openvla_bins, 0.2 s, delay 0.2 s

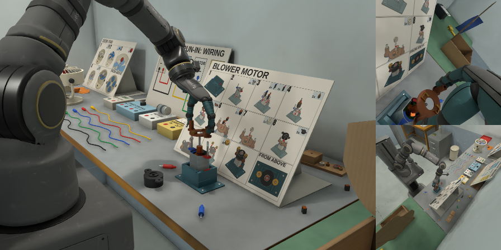R 28 -2 863, 0 96 29, 61 23 -76, 67, tips 12 2 105, 18 79 107, 4 84 105. Base. Camera 411, -1 -95 -30

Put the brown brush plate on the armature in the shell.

129 130 129 128 128 128 162 128 128 128 128 128 128 128 128 128 128 128 128
